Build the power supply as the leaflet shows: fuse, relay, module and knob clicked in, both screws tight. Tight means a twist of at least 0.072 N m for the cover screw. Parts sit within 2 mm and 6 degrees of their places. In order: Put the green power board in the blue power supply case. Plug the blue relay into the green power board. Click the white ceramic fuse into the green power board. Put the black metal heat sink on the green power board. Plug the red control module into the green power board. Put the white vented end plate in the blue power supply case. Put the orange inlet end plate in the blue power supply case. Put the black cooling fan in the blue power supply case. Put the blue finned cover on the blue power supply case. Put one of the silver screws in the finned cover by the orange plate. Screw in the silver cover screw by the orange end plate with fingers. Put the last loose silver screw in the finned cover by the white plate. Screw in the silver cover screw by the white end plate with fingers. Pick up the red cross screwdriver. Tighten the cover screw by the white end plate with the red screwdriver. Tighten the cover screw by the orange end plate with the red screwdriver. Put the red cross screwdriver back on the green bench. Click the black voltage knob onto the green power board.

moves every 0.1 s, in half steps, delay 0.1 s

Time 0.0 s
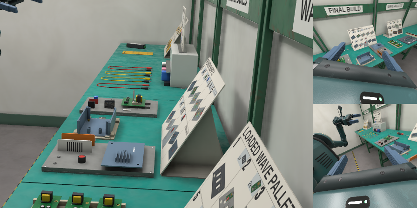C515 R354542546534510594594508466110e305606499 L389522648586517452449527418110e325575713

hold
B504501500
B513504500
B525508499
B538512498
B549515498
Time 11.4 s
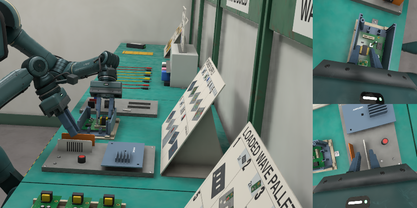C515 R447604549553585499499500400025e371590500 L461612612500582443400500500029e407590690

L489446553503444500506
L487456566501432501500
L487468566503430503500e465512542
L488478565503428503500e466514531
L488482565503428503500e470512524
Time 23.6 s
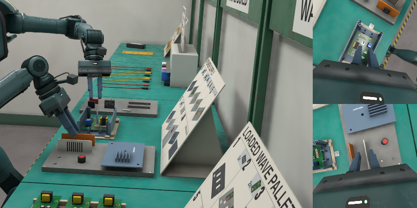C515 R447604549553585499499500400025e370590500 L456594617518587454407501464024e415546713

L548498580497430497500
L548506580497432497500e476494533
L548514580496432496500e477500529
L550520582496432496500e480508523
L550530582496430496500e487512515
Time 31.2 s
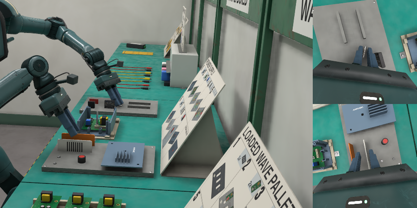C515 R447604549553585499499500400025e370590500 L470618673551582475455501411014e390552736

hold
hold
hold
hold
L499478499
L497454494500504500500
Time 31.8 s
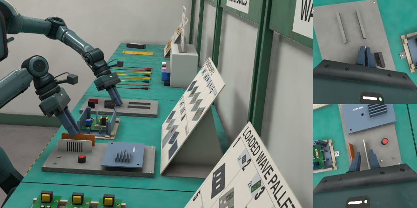C515 R447604549553585499499500400025e370590500 L470617673551582475455501411004e390552736

L489428467500518500500
L476418435500536500500
L462430405500554500500e526474487
L455452387500566500500
L451474377501572501500
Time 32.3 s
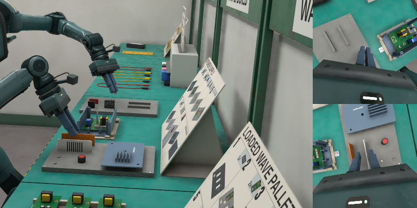C515 R447604549553585499498500400025e371590500 L465600658542582461431501428004e392546736

L451490374500572500500
L451508374500572500500
L454524380500568500500
L460544396500560500500
L467558419499548501500
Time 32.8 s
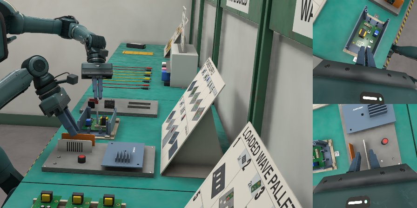C515 R447604549553585499498500400025e371591500 L453601626510583445401501483004e408549722

L480554454497528500500
L493540480499510499500
L499522496
hold
L501500501500500500500
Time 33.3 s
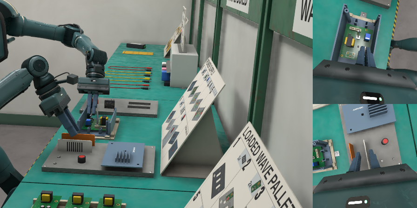C515 R447604549553585499499500400025e371591500 L450612617500582443400501501004e414556713

hold
hold
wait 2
L500508500
L500514500
L500516500
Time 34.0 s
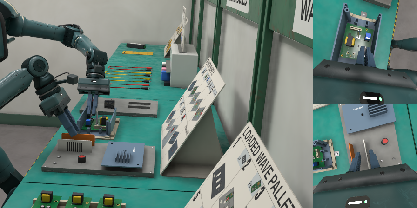C515 R447604549553585499499500400025e371591500 L450613617500582443400501501004e414556713

L500514500e500500497
L500514500
L500512500
L500512500
L501514501
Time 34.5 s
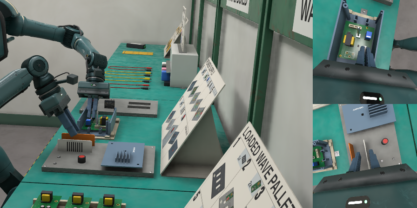C515 R447604549553585499499500400025e370590500 L450616617500582443400501501004e414557712

L501514501
hold
hold
L500504503
L501500504
L502498509
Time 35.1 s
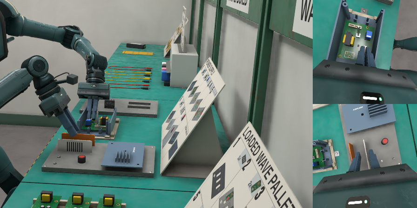C515 R447604549553585499499500400025e370590500 L450616617500582443400501501004e413558712

L501498510
hold
L501500507
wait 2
L500502503
L500506500
L501510499
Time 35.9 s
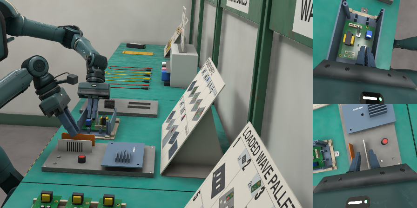C515 R447604549553585499499500400025e370590500 L450616617500582443400501501004e413558713

L501514499
L500514500
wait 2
L500508500
L501502499
L501498499
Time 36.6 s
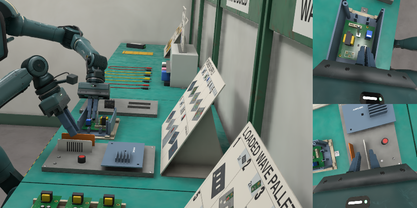C515 R447604549553585499499500400025e370590500 L450616617500582443400501501004e413558713

L501494499
hold
hold
hold
hold
